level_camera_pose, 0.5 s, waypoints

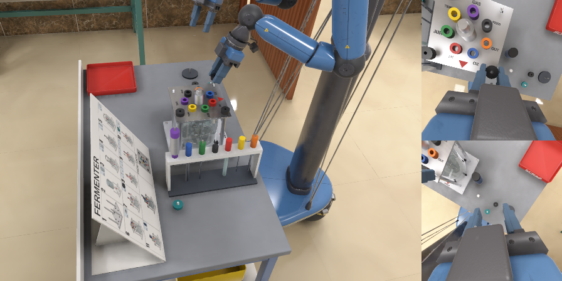R 8 681 1236, -25 91 -34, -80 0 59, 50. L 68 740 1016, -40 90 -14, -33 0 94, 27. Base. Camera 959, 5 72 70, 100 -7 0
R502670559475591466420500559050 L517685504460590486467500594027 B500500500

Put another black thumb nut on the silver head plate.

L517689504459590485467501594000
